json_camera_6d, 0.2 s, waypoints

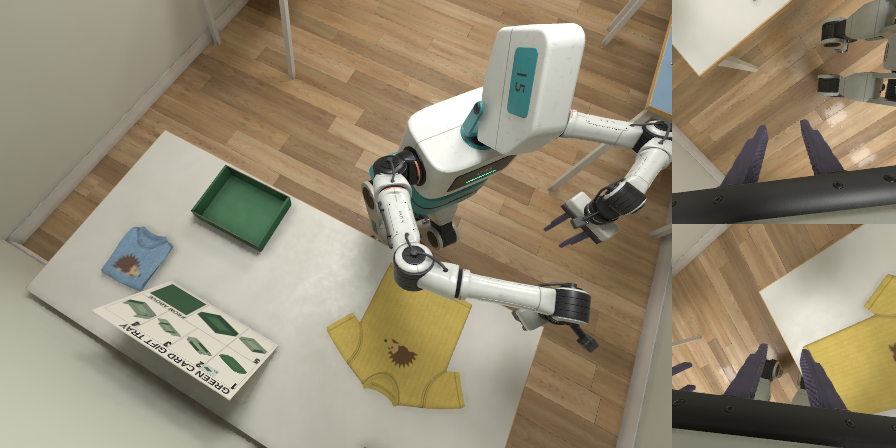R 494 223 923, 19 26 95, -89 45 6, 50. L 658 34 1067, -3 36 93, -56 -78 28, 50. Base. Camera 1196, 3 -36 -93
{"right": {"position": [0.494, 0.223, 0.923], "rotation": [0.412, 0.853, -0.319, -0.890, 0.452, 0.058], "gripper": 0.050}, "left": {"position": [0.658, 0.034, 1.067], "rotation": [-0.829, 0.513, -0.222, -0.559, -0.780, 0.282], "gripper": 0.050}, "base": [0.000, 0.000, 0.000]}

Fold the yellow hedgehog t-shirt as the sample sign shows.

{"right": {"position": [0.493, 0.223, 0.923], "rotation": [0.412, 0.854, -0.317, -0.891, 0.451, 0.057], "gripper": 0.050}, "left": {"position": [0.658, 0.034, 1.067], "rotation": [-0.829, 0.513, -0.222, -0.559, -0.779, 0.284], "gripper": 0.050}, "base": [0.000, 0.000, -0.123]}
